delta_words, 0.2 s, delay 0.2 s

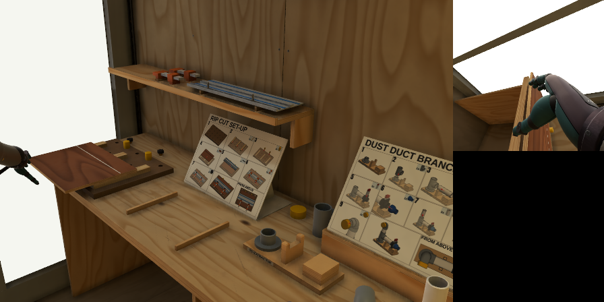R -782 744 1625, 23 82 52, -68 -26 69, 96, tips 15 -12 123, 21 105 124, 4 106 126, -12 106 122, -28 104 102. Base. Camera 811, 0 37 93, 100 1 0

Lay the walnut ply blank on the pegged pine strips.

R right 5 down 7 away 5 tipnear 20 ccw 8 tipright 2t500500500i500500500m500500500r500500500l500500500 B500500500
